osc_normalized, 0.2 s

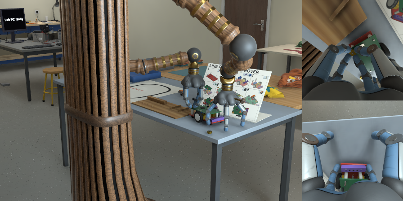R 498 -275 805, 0 0 -100, -66 75 0, 154, tips 0 -86 179, 86 0 179, 0 87 179, -86 0 179. L 475 -53 860, 0 0 -100, 100 9 0, 17, tips 0 20 179, 20 1 179, 2 -17 178, -17 -4 177. Base. Camera -1030 -1513 1467, 61 74 -27, 77 -64 -1

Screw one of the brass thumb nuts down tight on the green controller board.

[0.000, 0.000, 0.000, 0.000, 0.000, 0.000, -0.54, 0.000, 0.000, 0.000, 0.000, 0.000, 0.000, 0.000, 0.000, 0.000, 0.000, 0.000, 0.000, -0.001, -0.002, 0.000, 0.002, 0.001, -0.484, 0.96, 0.000, 0.000, 0.000, 0.000, 0.000, -0.004, -0.006, -0.008, 0.007, -0.006, 0.018, 0.005, 0.000, 0.000, 0.000]
